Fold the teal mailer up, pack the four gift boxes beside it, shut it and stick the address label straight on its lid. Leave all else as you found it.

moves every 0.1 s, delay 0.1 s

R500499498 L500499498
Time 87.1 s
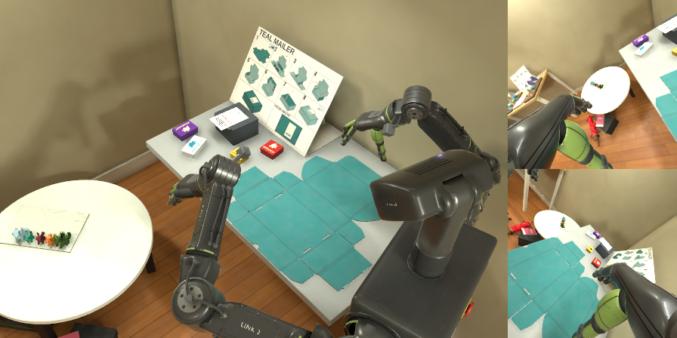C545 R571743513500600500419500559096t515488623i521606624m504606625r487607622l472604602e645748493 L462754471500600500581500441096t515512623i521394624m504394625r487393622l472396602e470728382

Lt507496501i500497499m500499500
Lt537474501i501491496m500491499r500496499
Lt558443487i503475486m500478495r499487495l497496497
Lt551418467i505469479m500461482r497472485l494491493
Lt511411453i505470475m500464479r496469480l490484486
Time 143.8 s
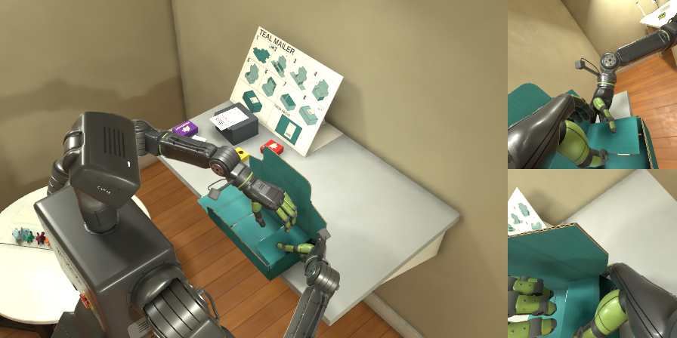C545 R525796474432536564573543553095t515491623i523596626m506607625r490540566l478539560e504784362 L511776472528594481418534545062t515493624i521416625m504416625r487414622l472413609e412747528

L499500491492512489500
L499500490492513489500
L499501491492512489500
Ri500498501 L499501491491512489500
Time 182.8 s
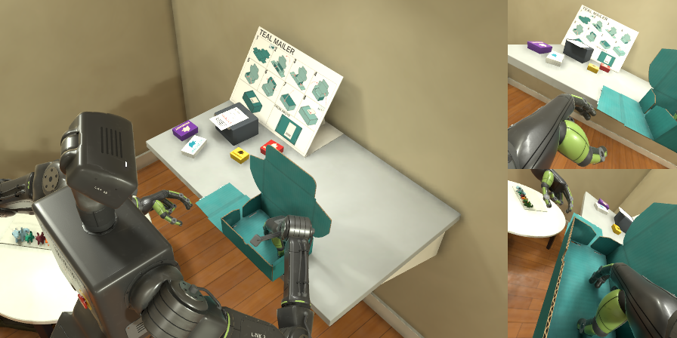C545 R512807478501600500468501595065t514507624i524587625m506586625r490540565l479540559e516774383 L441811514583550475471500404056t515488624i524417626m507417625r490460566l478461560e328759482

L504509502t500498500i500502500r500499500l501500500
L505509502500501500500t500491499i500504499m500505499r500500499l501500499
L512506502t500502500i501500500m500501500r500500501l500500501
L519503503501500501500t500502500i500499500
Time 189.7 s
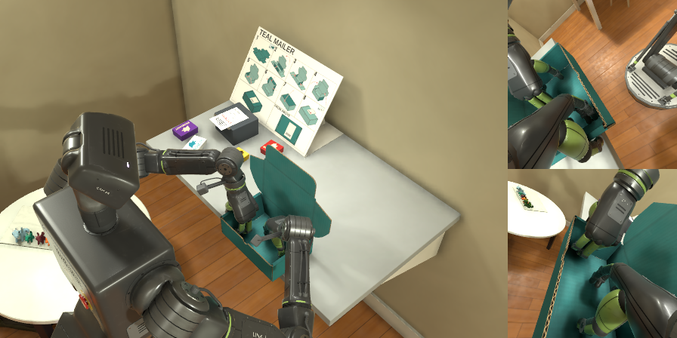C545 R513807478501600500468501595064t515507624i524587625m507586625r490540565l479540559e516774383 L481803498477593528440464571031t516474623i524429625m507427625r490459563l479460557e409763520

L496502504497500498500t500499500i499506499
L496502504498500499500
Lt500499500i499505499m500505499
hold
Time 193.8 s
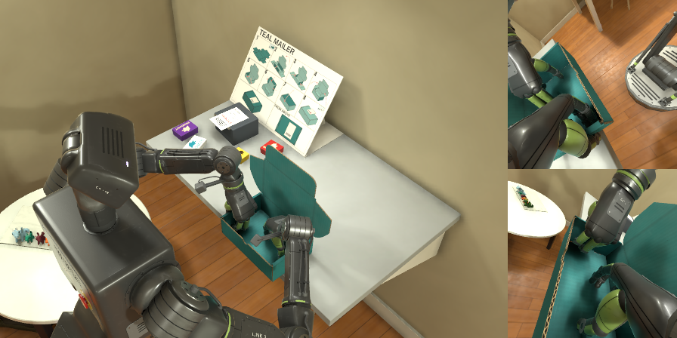C545 R512807478501600500468501595065t515506624i524587625m507585625r490540565l479540559e516774383 L480803498477594526440465572008t515466623i523443624m506443623r490457557l478459551e408763521

L500487500491500492500r500499500
L499490500488500490500i500500499m500499500
L498493501487499489500i500501500
L498496501486500488500t500498499
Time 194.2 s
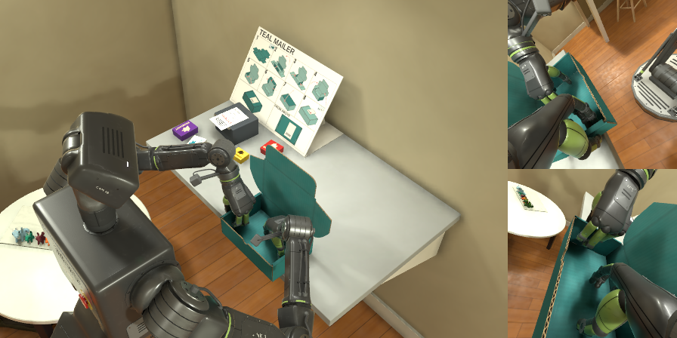C545 R512807478501600500468501595065t515506624i524587625m507585625r490540565l479540559e516774383 L481799498487598515437480575012t515468623i523441623m506441623r490456557l478459551e402763522

L499497501486500488500
L499497502486500489500
L498497502487500489500t501497499
L498498502487500489500
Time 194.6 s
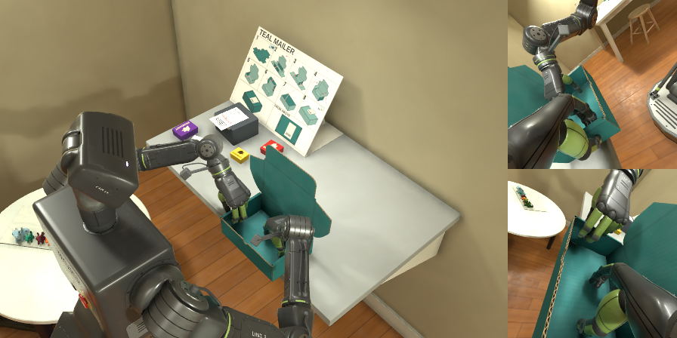C545 R512807478501600500468501595065t515506624i524587625m507585625r490540565l479540559e516774383 L480798498505600493436508576012t515469623i523442623m506441623r490456557l478459551e393766520

L498501502488500489500t501497499
L499504502489499490500
L499509500494500495500
L500512499498500499500
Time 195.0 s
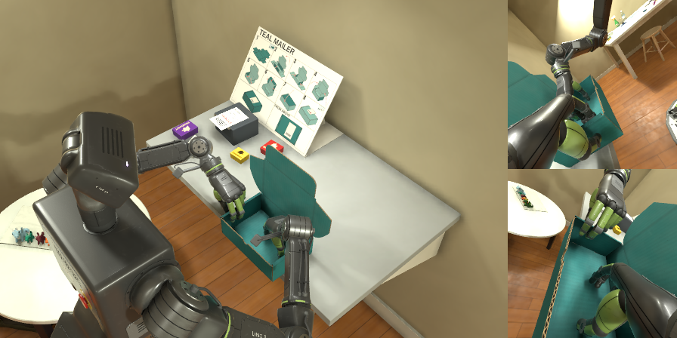C545 R512807478501600500468501595065t515506624i524587625m507585625r490540565l479540559e516774383 L480798499521595475439532572010t515467622i523442623m506441623r490456557l478459551e386770517

L501508499
Lr500501500
Lt500498500
hold
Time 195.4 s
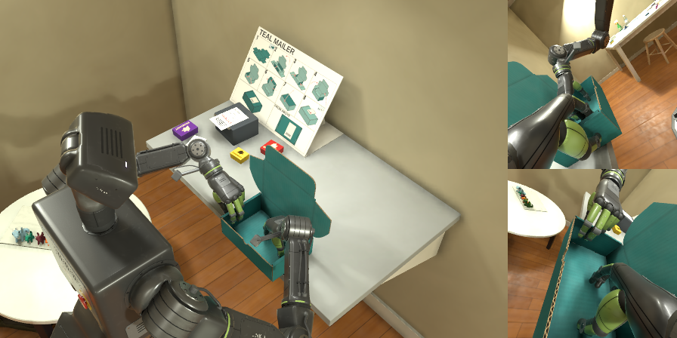C545 R512807478501600500468501595065t514507624i524587625m506586625r490540565l479540559e516774383 L480799499523594474440535572010t516467622i523442623m506441623r490456557l478459551e385771516

Lt499505502i501499502m501501502r500504509l501502509
L500504499t499506502
R500510496 L500501499i501501502
R500506496 L501501498i500504501m500504501
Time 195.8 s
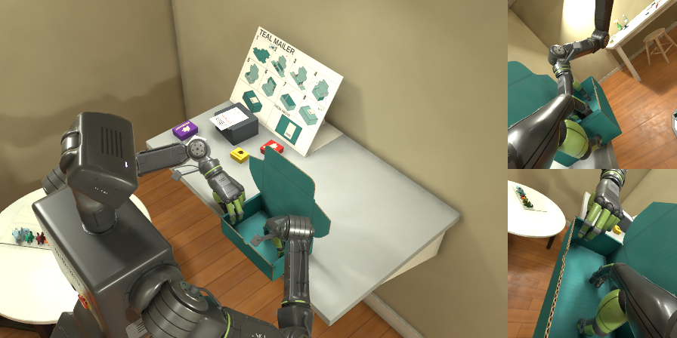C545 R512807478501600500468501595065t514506624i524587625m506585625r490540565l479540559e516774383 L480799499524594474440535572014t515470624i524441625m506441625r490460562l479461557e385771516

R500501496 Li500506500m500505500
R500497496 L501501498i500507499m500505500
R501493499 L501501500t501496500i499503499m500501499
R506492508501501500500t500499500i500501500m500501500r500500501l500499501 L505502508t501489498i498505498m499503498r500499500l500500499
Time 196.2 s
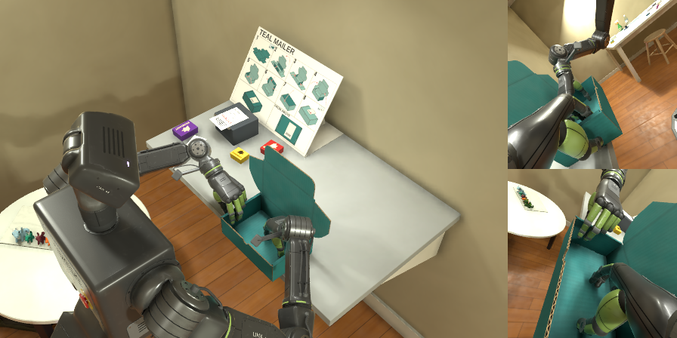C545 R512807477500600499468501595065t515507625i524587625m506587625r490540565l479540559e517774383 L480799499523594474439535571013t515472624i524445626m507444626r490460565l479461560e385771516

R512494518501502500500 L510502518500501501500t502482495i498508496m499506496r500499497l500500497
R515496522500503500500 L514502523t502479493i498510495m499509495l501500497
R514498521500503500500 L513501522t502481494i498509496
R509503512500502500500 L507501513i497510496m500509496r500500497l501499498
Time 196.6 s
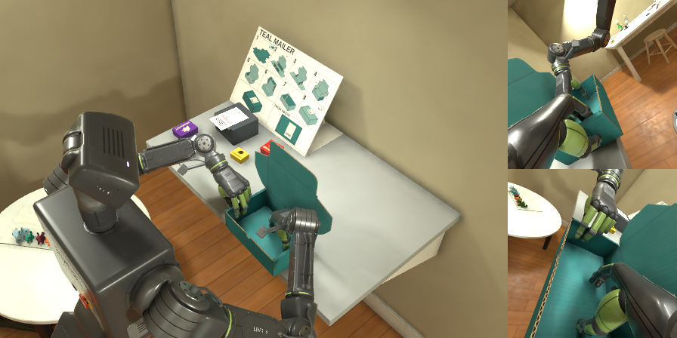C545 R517804484500600500471500596067t515506625i524587625m507588625r490540566l479539559e517772389 L484799506523594473440535572006t515467624i524447625m506446624r490459563l479461557e391770517

R503507503 L502501504l500500498
R499509499 Lt501482493l500500498
R499510498 Li498511496r500499497l500500498
R499508498
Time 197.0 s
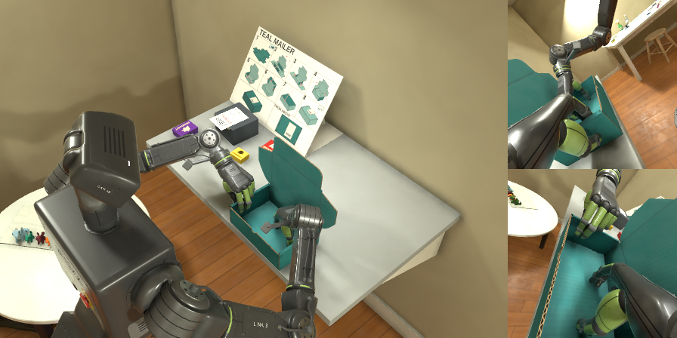C545 R520807488500600500472500596067t515506625i524587625m506587625r490540566l479539559e517772392 L487799509522594473440535572005t515467624i523447625m507446625r490459560l479460555e394769518

Rt500501500 Lt502482494r500499497l500499498
R500508497
hold
Rt500503500 Lt501486496i498508497m499507497r500499499l500500499
R500509497 L499500499t500495499i499503499m499502499r500499500l501500500
R500510497 Lt500501500i500499500m500499500r500500501l500500501
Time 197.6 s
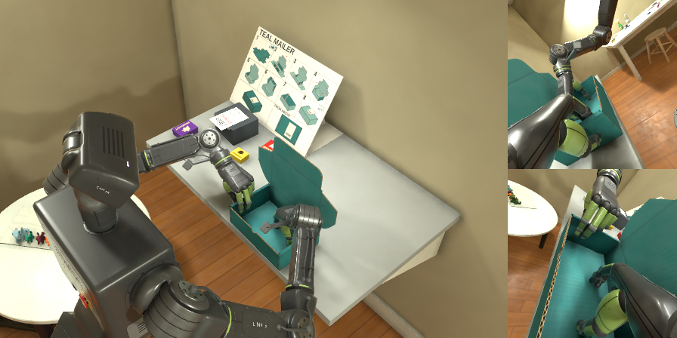C545 R520807488501600500472500596068t515504624i524587625m506587625r490540566l479539559e517772393 L487799509522594473440535572005t515467624i524447626m507446625r490457557l478459552e394769518

L499499500t500503500i500497500m500497500r500501501l500500501
R500511497t500504500 L500496500t500505500i500494500m501495500
Rm499502501 L500483500t500511500i500487500m500487500r500500502l501501502
Rt499505500 L499469501t500506500i500486499r500499504l501502503
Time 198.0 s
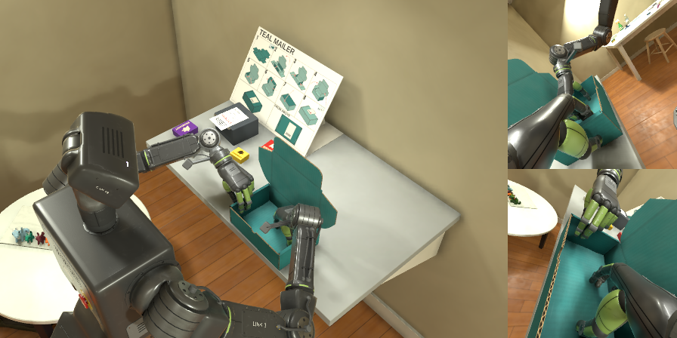C545 R520807488501600500472500596069t515504624i524587625m507587625r490540566l479539559e517772393 L486798509522594473440534572014t515471624i524442626m507442625r490458558l478459553e394769518

Rt499506500 L499464502t500502500i500491499m499492500r500500504l500501502e499486511
Rt499507501 L499467501i500498500m499498500r500503504l500500502
Rm500503502 L500479500r500502504l500500502
hold
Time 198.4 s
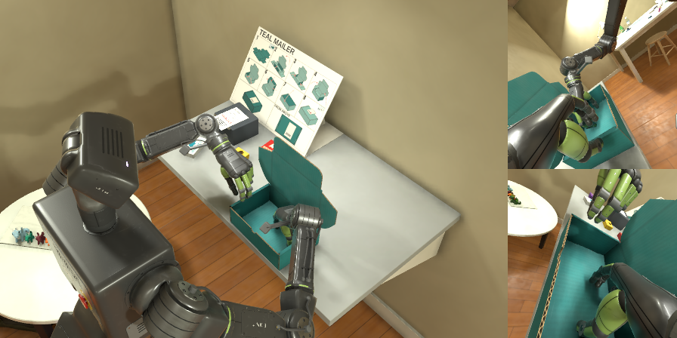C545 R520807488501600500472500596068t515504624i524588625m506587625r490540566l479539559e517772393 L486784510522594474440534572028t515475624i524431625m506432625r490459563l478461556e394764522

Rt500507501 Lr500500502l500500502
Rt500508500
Rm500504501 Ll501500502
hold
Rt499509500m499504501
L499500499
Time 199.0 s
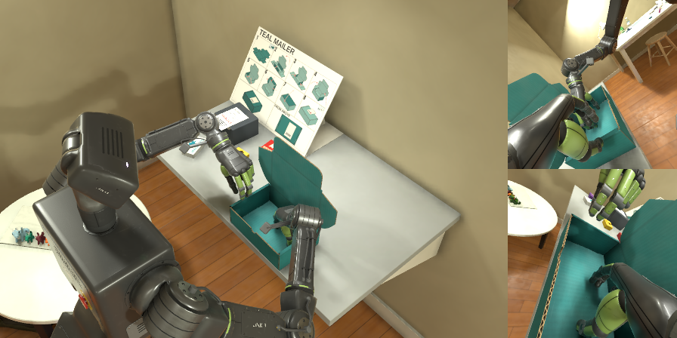C545 R520807488501600500472500596068t515505624i524588625m507587625r490540566l479539559e517772392 L486783510522594473440534572028t515475624i524432626m506432625r490460566l479461559e394764522

hold
hold
hold
Rt500509501 L501499510497498497500t500496500i500505500m500505500
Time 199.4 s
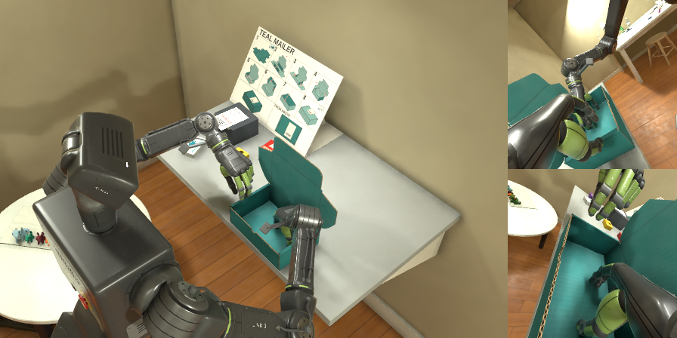C545 R520807488501600500472500596068t515505624i524588625m506588625r490540566l479539559e517772392 L485783510522594473440534572028t515475624i524432626m506432625r490460566l479461559e394764522

L501498519494496493500
L500498522492496492500i500506500m500505500
Rt499509500 L500498521492496492500t500497500i500506500m500505500
L501498521493495492500t500497500i500506500m500505500
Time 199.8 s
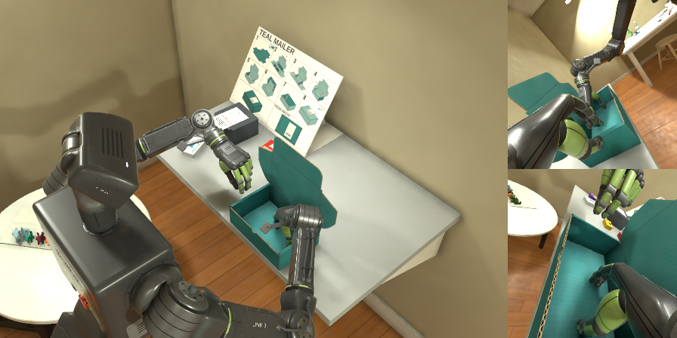C545 R520807488501600500472500596068t515505625i524588625m506588625r490540566l479539559e517772393 L486782516531589467440545566019t515471624i524437626m506436625r490460566l479461559e393765521

Rt500510500 L501498521493495492500i500506499m500505500
L500499521492495492500t500497500i500506499m500505500
Rm500503501 L501499521492496492500t500497500i500505500m500505500
L502498521493496493500t500496500i500504500m500505500
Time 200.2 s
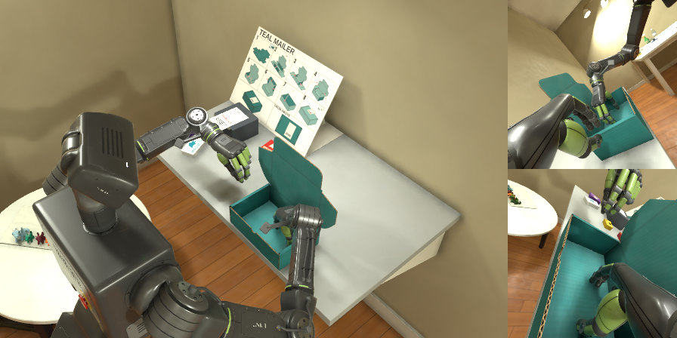C545 R520807488501600500472500596068t515505624i524588625m506588625r490540566l479539559e517772393 L486781525544580460442559556010t515468624i524444625m506442625r490460566l479461559e393767520

L505497522494496494500t500496500i500504500m500505500
Rt499511500 L512497525495497495500t500496500m500504500
L519496528497498496500t500496500
L522495527t500496500
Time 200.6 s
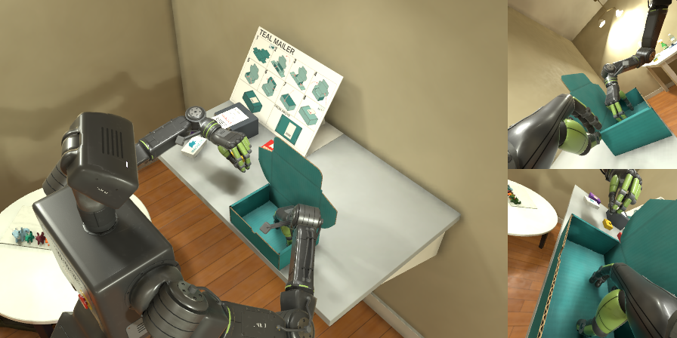C545 R520807488501600500472500596068t515505624i524588625m506588625r490540566l479539559e517772393 L489780535554571455446570546000t515464624i524449625m506448625r490460566l479461559e400766520

L522496523500499500500t500496500
L521496517t500496500
L523496502t500499500m500501500
L525497489t500494498i499503499m500503498r500500499l500500499
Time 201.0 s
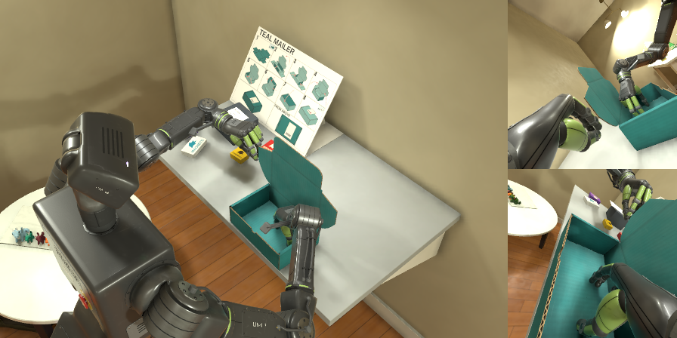C545 R520807488501600500472500596068t515505624i524588625m506588625r490540566l479539559e517772392 L499778545556569454447572544000t515460624i524450625m506449625r490460566l479461559e417755523

Rt499512500 L525498483t501487495i498507497m499507496r500500497l500500498
L520498483t502481492i497510496m499509495l500500497
L501499485500498500500t501490496i498505498m499505498r500500497l501500497e480519497
R499512498 L481499489500496500500t500499500i499501500m500501500r500500497
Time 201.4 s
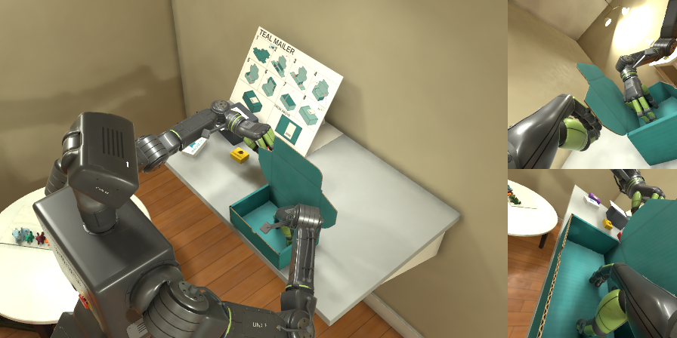C545 R520807488501600500472500596067t515505624i524588625m507588625r490540566l479539559e517772393 L509777539555570454446572545000t515457624i524451625m506451624r490460564l479461557e422755520

L474500485499493499500r500500497l501499498
Rm499503502 L479500478499489498500l500499498
L484500472499487498500i500502499r500499499
L491500470498485496500
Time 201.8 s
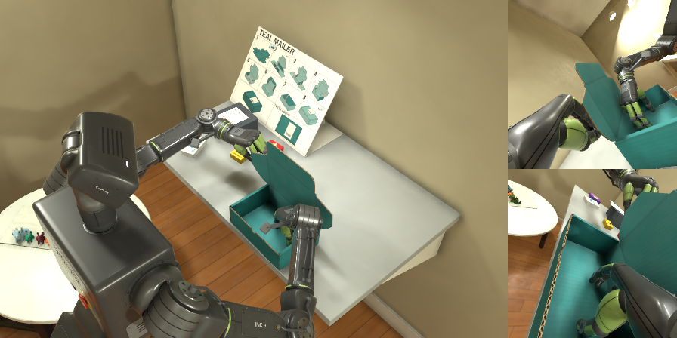C545 R520807488501600500472500596067t515506624i524588625m506588625r490540566l479539559e517772392 L501777532561569461442572538000t515459624i523451625m506451625r490460560l479460555e402768518

L497500471497484495500i501500500m500500499
Rm500503501l500501500 L502500474497483494500t500497498l500500501
L506501476498482494500
Rt500512499 L510502479499482495500m500501500
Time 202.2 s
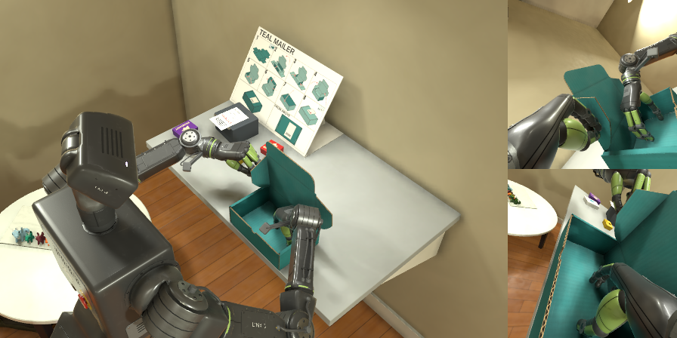C545 R519807488501600500472500596067t514506624i524588625m506588626r490540566l479539559e517772392 L499777520574563478440578519000t515460624i524452625m506450624r491459560l479460554e383781505

L513502482499483496500e489508486
Rm500502501 L515501486499484496500
Rt500511500l500499500 L515501489500486497500e502508489
L518500490501486497500e517522469
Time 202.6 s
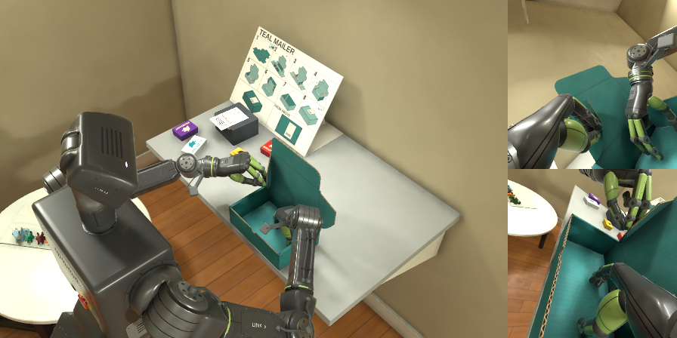C545 R520807488501600501472500596066t514508624i524588625m506588625r490540566l479540559e517772392 L503777514581559494441581504000t515460623i524452625m506451625r491459560l479460555e380783502

L524500493501485496500e535532444
Rt501509500m500502501 L527501499500485497500e542527441
Rt501509501 L525502506500489500500e536513466
Rt501508501m500501501 L520502510500494500500e525503488
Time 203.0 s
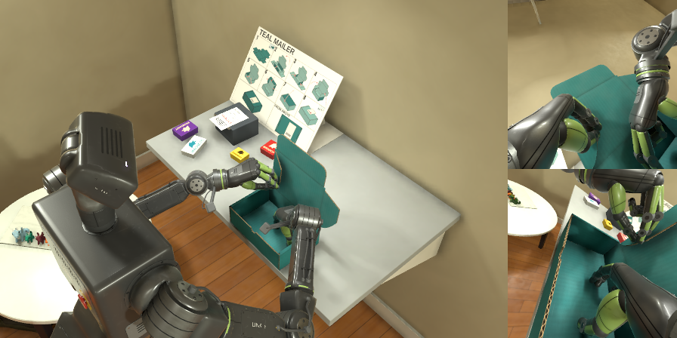C545 R520807488501600500472500596065t514508624i524588625m506589625r490540566l479539560e517772392 L512777512583554512446584492000t515460623i524451625m506452624r491459560l479460555e391793483

Rt501507501 L511501508500498500500i499501499
Rt501506500
Rt501506500
Rt501506500m500500501
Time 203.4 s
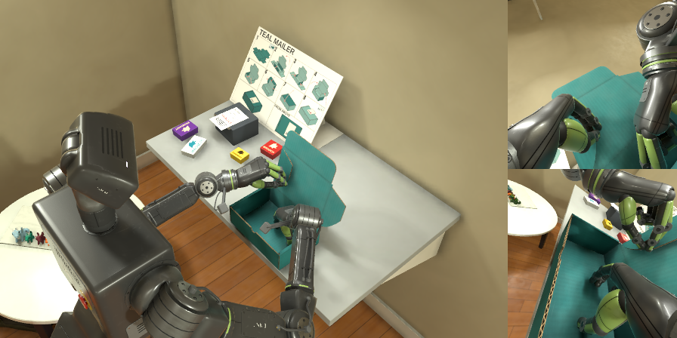C545 R520807488501600500472500596065t515508625i524588625m506588626r490540566l479539560e517771393 L517777515582555516447584489000t515460623i523451625m506452624r491459560l479460555e398794480

Rt501505500
L495501500500503501500
Rt501504500 L479500496500509502500t500497499
Rm500500501 L470500494500514502500
Rm499500500 L475500500500514502500e459470556
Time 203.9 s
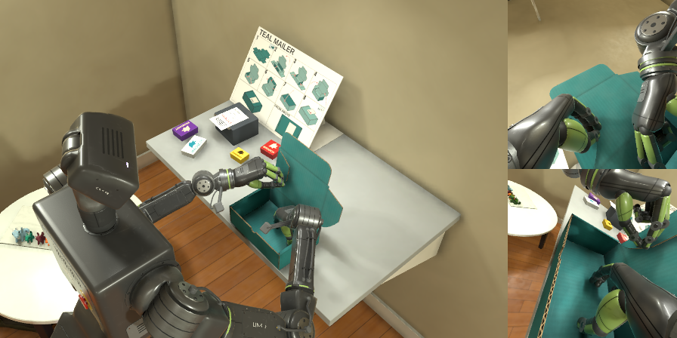C545 R520807488501600500472500596065t515508624i524588625m506588626r490540566l479539560e517772393 L513777514582556512445583493000t515460623i523450625m506451624r491459560l479460555e392792485

Rt501504500 L483501507499513503500e473469547
Rt501504501m500501500 L486502510499513504500e486478530
L486500512500514504500
Rt501504501 L487498514500516503500
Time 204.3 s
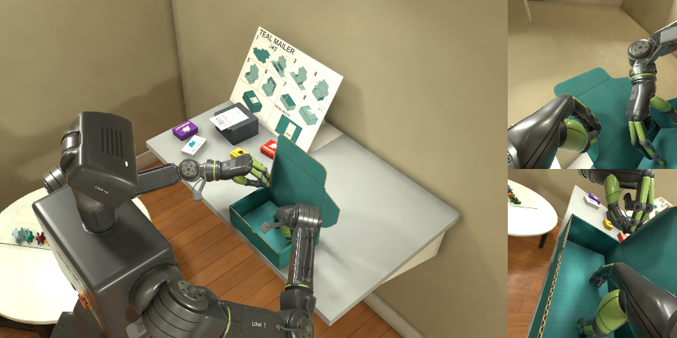C545 R520807488501600500472500596066t515507624i524588625m506587625r490540566l479539560e517772393 L504778515581559495441581504000t515460623i523450625m506451625r491459560l479460555e379781504

L489497517500517503500
Rt501503500 L492498520501517504500t500497500
L494499524502516505500t501496500i500501500
R500512496t501502500 L496499520501512504500
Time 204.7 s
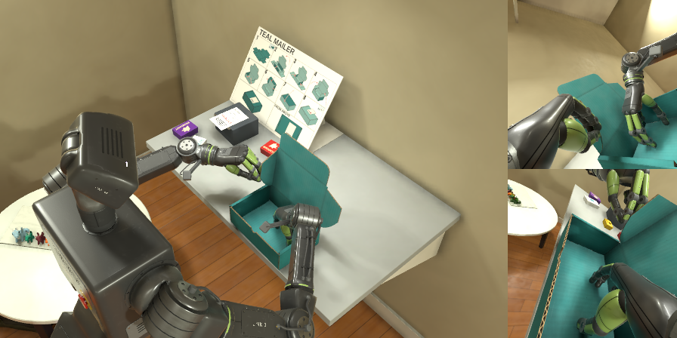C545 R520807488501600500472501596065t515507625i524588625m506587625r490540566l479539560e517771393 L498777521574563476440578520000t515460623i523451625m506451625r491459560l479460555e383778509

L499499509500506502500t500497499
Lt500497499
Rm501502501 L501499499
hold
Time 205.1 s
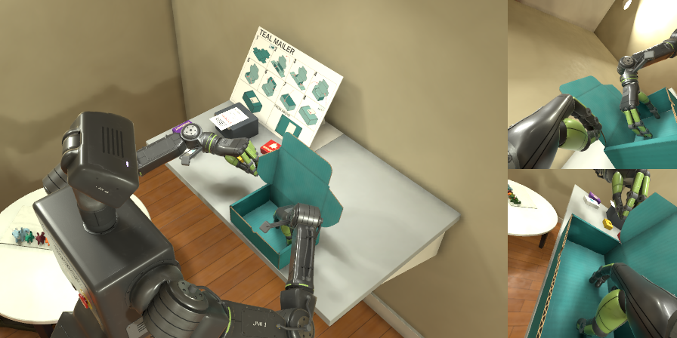C545 R520807488501600500472501596066t515507624i524588625m506587625r490540566l479539560e517772393 L497777526569565469441576527000t515459624i524451625m506450625r491459560l479460555e387775513

Rm501502501
Rt501502500 L502499499
R499514496m500503501 L509496496500496499500
R499515496500500501500 L517495491499492498500
Rt501502501 L516497486499488497500e493508491
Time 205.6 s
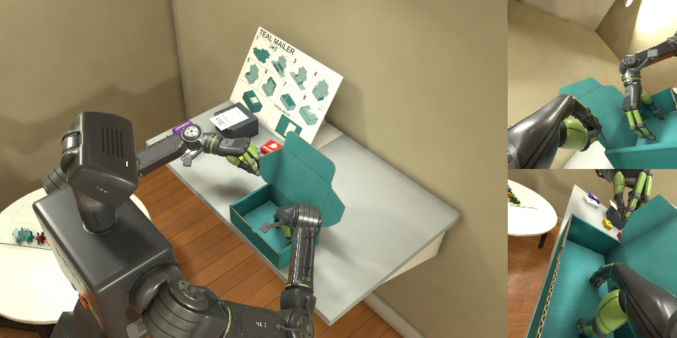C545 R520807488501600500473500596066t515506624i524588625m506587625r490540566l479539560e517772393 L499776525571565472440576525000t515459624i524451625m506450625r491459560l479460555e388775513

L511499483499484496500
L510500483499482496500
R499516495 L512501484499483496500
Rm500504501 L513501488500485497500
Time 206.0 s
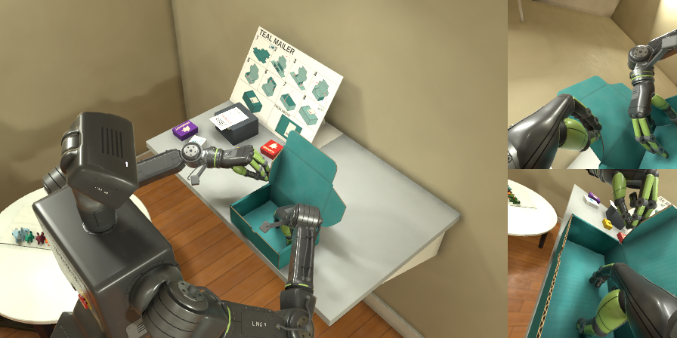C545 R520807488501600500473500596066t515507624i524588625m506587625r490540566l479539560e517772393 L504776518579560488440580509000t515459624i524451625m506450625r491459560l479460555e383779508

L512501491500489497500
Rt501501500m501504501 L512500493500491497500e507509489
L516500493500490498500e517524470
L522501496501486497500
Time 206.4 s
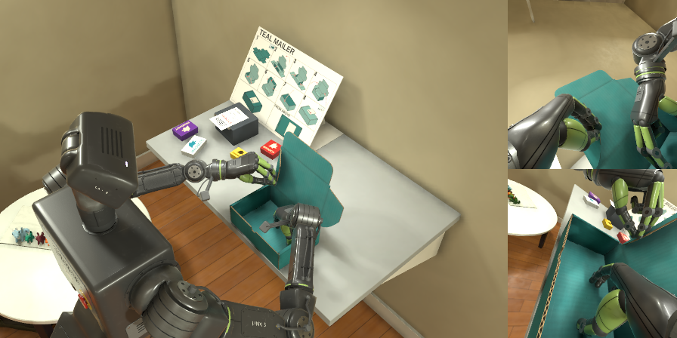C545 R520807488501600500473500596066t515507624i524588625m506587625r490540566l479539560e517771393 L510776515582557501443582499000t515459624i524450625m506451624r491459560l479460555e383780506

Rt501501501 L525504502501486498500
Rm501505501 L523504507500491500500
Rt501500501m501505501 L517502509500496500500
L509502507
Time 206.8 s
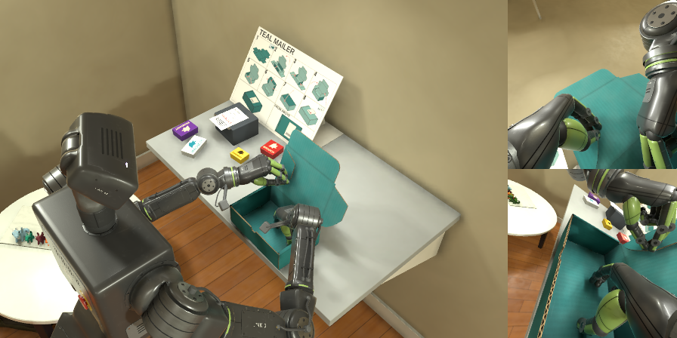C545 R520807488501600500473500596065t515508625i524588625m506588625r490540566l479539560e517772393 L519776516582555515446584490000t515460624i524450625m506453623r491459560l479460555e396791488

Rt501499500
Rt501499500
hold
Rt501498500 L497500501500502501500
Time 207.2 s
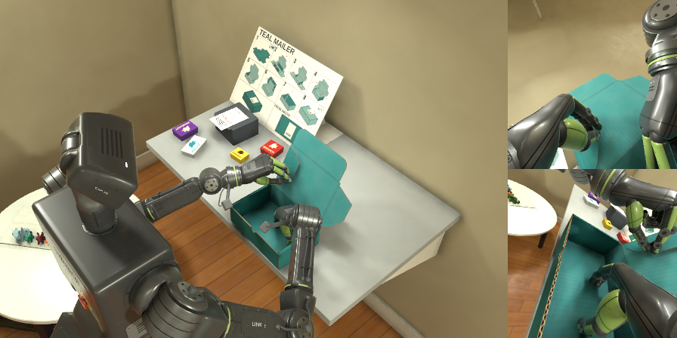C545 R520807488501600500473500596066t515507624i524588625m506588625r490540566l479539560e517772393 L520777517582554515447584490000t515460624i524450625m506453623r491459560l479460555e398791487

L483497499500509502500
L476495496501515502500
R499516496m500503501 L479497501500514502500
Rt501498501 L484503510499509505500t500497499e477462544
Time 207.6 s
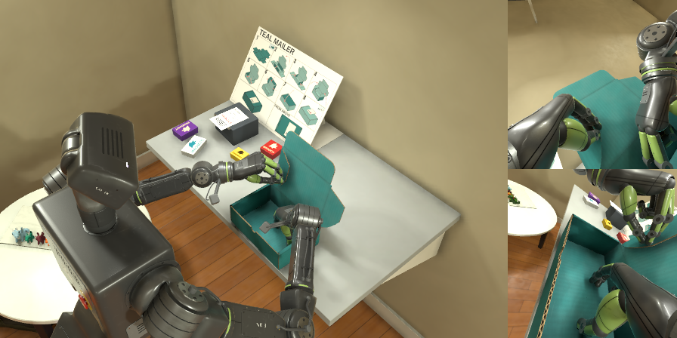C545 R520807488501600500473500596066t515507624i524588625m507588625r490540566l479539560e517772393 L513775515583556504444583499000t515459624i524450625m506451624r491459560l479460555e389784501

Rt501498501 L488503512499508505500e490489511
L489498508500512503500e499505495
Rm500505501 L487496510500515502500e504505495
L488497514500517503500t500497499
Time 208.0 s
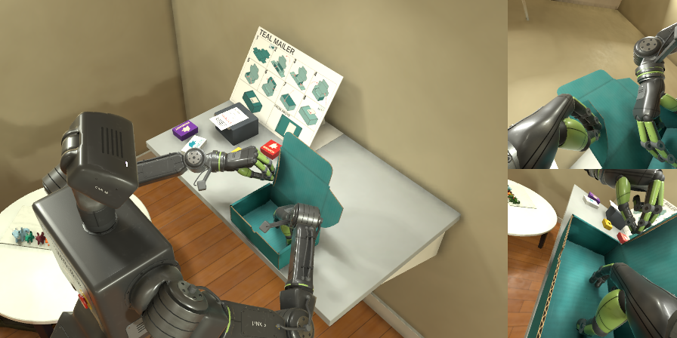C545 R520807488501600500473500596066t515506625i524588625m506587625r490540566l479539560e517772393 L507775519579560491440580507000t515459624i524450625m506451625r491459560l479460555e383776511

Rm500505501 L491498518501517504500
L493500521501516505500
Rm501506501 L494501523502515505500
L497500516501511503500
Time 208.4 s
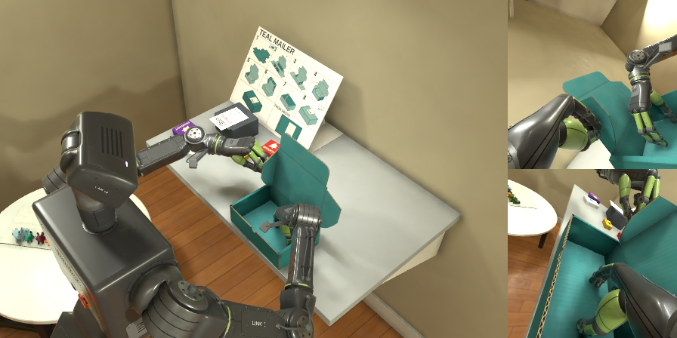C545 R520807488501600500473500596066t515506625i524588625m506587625r490540566l479539560e517771393 L502775527571564473440577523000t515459624i524450625m506451625r491459560l479460555e388774514

hold
hold
Rm500507501
hold
R500515494t501500500i500496500m500500501 L500500499
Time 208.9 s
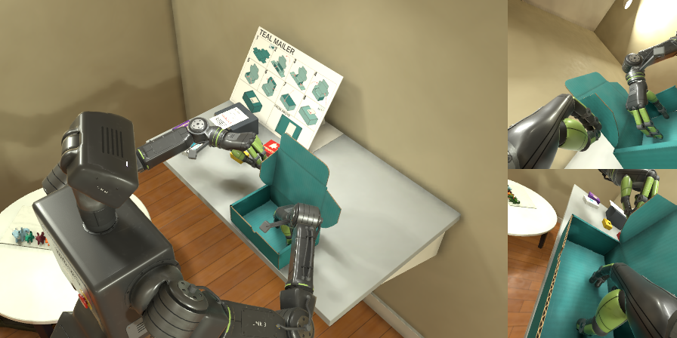C545 R520807488501600500473500596066t515506625i524588625m507587625r490540566l479539560e517771393 L501775530568566468440575528000t515459624i524450625m506451625r491459560l479460555e393771516

R500505494t500503499i500494500m500496500 L496501496501499503500t500503500i500496501m500495501r499500501l500500501
R500491494t500503500m500495500 L490502492502499505500t500517501i501482502m501481502r499500502l500501502
R499473495t500504500i500495500m500495500 L486501488503499506500t500523501i500472501m501470502r500501505l500502503
R498455497t500505500i500495500m500495500 L484501487503498507500t500526500m500478500r500501505l500501504
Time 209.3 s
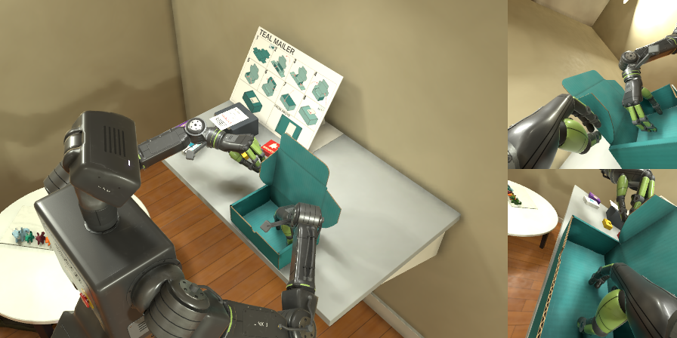C545 R520804487500600499473501596059t515509624i524582625m506584625r490540566l479539560e517771392 L499777528565570470436572528012t515467625i524440627m507440626r490459562l478460556e389770517

R500451493503500501500i500495500m500495500 L484501487503498507500i499485499m499483499r500501503l500500502
R504454488505499501500t500504500i500495500m500495500 L485502488503499507500i499491499r500500501l501500501
R510466480509499503500t500504500i500495500m500495500 L486502488503499507500t500504500i500495499m500495499l501500501e482488506
R515480472514498505500t500504500i500495500m500495500 L486502488503499506500e482487506
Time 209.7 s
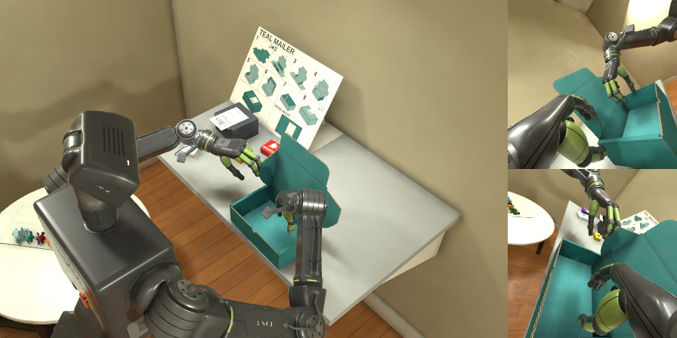C545 R520784484499600505472494596049t515514624i524576625m506578625r490540566l479539560e522766391 L492778523558578475428563530055t515488624i523419626m506418626r490460566l479461559e380767519

R517490468516498505500t500504500i500496500m500495500 L486502488503499506500
R517494468516498505500t500504500i500496500m500495500 L486502488503499507500
R517496469516498505500t500504500i500496500m500495500 L485503488503499507500
R517497470516498505500t500505500i500496500m500495500 L486503488502498507500
